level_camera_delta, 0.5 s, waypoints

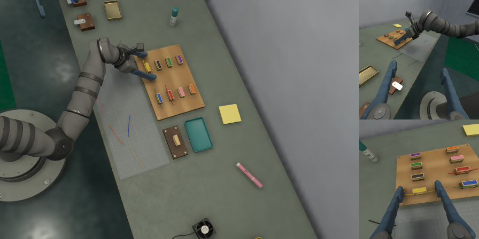R 48 1136 655, 64 73 25, 36 0 -93, 90. L -281 1017 804, 58 44 -69, -74 -7 -67, 124. Camera 1973, 14 92 36, 99 -15 0

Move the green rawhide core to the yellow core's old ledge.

R501487497500500500515
